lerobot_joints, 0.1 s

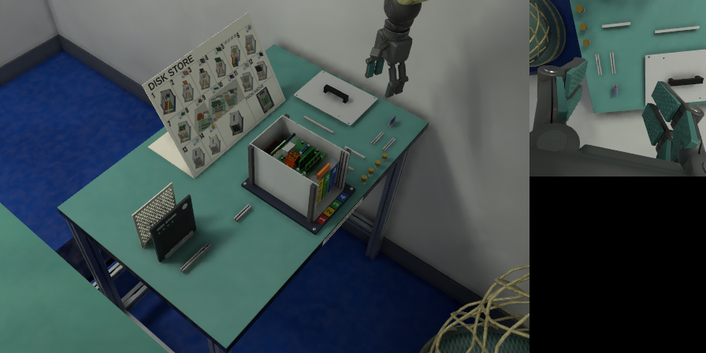R joints 152 11 -37 126 23 -27 -92, 493 -530 228, 2 2 -100, 56 -83 0, 78. Torso joints 693. Base. Camera 699 627 1187, 6 -63 -77, -99 -10 0
{"j1.pos": 151.6, "j2.pos": 10.5, "j3.pos": -36.6, "j4.pos": 125.8, "j5.pos": 23.4, "j6.pos": -26.9, "j7.pos": -92.0, "grip.pos": 70, "t1.pos": 692.8, "forward.pos": 0.0, "left.pos": 0.0, "turn_left.pos": 0.0}

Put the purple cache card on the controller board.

{"j1.pos": 151.7, "j2.pos": 10.5, "j3.pos": -39.4, "j4.pos": 126.5, "j5.pos": 26.5, "j6.pos": -26.2, "j7.pos": -102.5, "grip.pos": 70, "t1.pos": 693.5, "forward.pos": 0.0, "left.pos": 0.0, "turn_left.pos": 0.0}
